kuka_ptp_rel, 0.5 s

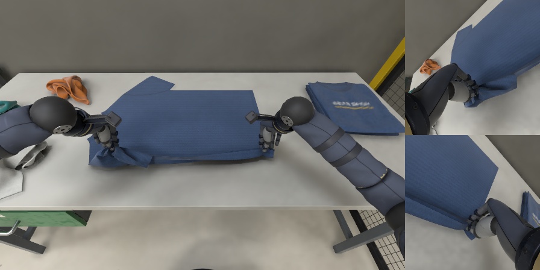R joints 42 40 -43 106 -140 91 -137, 538 -212 850, -21 -1 -98, 98 0 -21, 1, tips 15 35 125, 22 52 126, 6 51 126, -12 48 122, -27 49 110. L joints 66 68 -70 122 54 -73 57, 496 272 914, -7 0 -100, -100 0 7, 0, tips 15 -39 125, 22 -51 126, 4 -49 125, -12 -46 122, -27 -49 109. Torso joints 657. Base. Head 0 48. Camera 129 0 1366, 67 0 -74, 0 -100 0

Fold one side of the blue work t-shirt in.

R: PTP_REL {A1 3.74, A2 -2.49, A3 -0.40, A4 -5.77, A5 3.06, A6 2.65, A7 -2.57}
R: GRIP(0.0)
L: PTP_REL {A1 4.27, A2 -5.13, A3 -0.76, A4 -8.96, A5 3.76, A6 -1.00, A7 -4.91}
